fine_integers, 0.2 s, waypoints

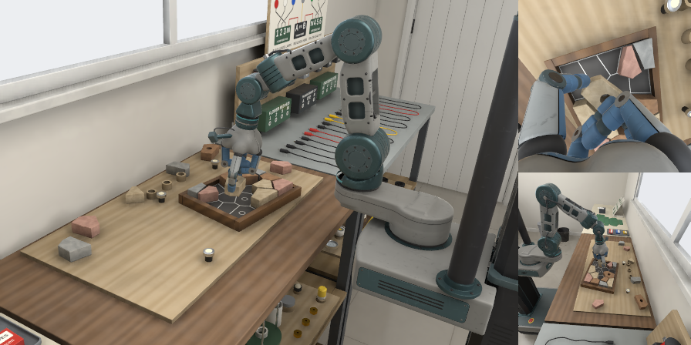R 553 28 104, 12 5 -99, 33 -94 -1, 70, tips 0 -44 157, -23 0 97, 0 44 158, 15 0 130. Base. Camera -81 1128 719, 41 -81 -42, -88 -48 6
55253,2800,10350,-30625,-5165,-2022,6992,0,-4448,15749,-2279,0,9696,0,4444,15792,1473,0,12958,0,0,0

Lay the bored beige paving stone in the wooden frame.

54284,-213,9893,-30681,-5037,-1939,5496,0,-3481,15512,-2338,0,9899,0,2668,15325,1725,0,12699,3,0,-5
